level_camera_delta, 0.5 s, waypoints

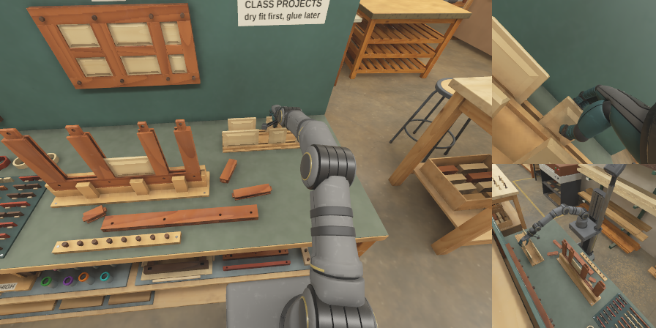R 115 573 750, -3 94 34, -9 -34 94, 28, tips 13 19 104, 20 60 105, 5 60 105. Base. Head -5 48. Camera 1494, 0 74 67, 100 0 0

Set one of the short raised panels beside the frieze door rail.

R500500500500500500486t500506500i500494500m500490500 B500500500 E499500
